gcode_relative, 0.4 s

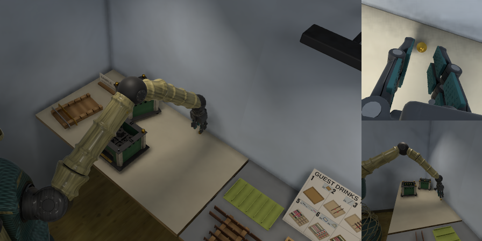R 710 -845 846, 20 -17 -97, -66 -75 0, 32. Base. Camera -675 -596 2332, 69 -7 -72, -2 -100 8

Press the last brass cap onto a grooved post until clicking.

G91 G1 X6.3 Y-5.6 Z-33.2 A0.0 B0.0 C0.0 S31.4
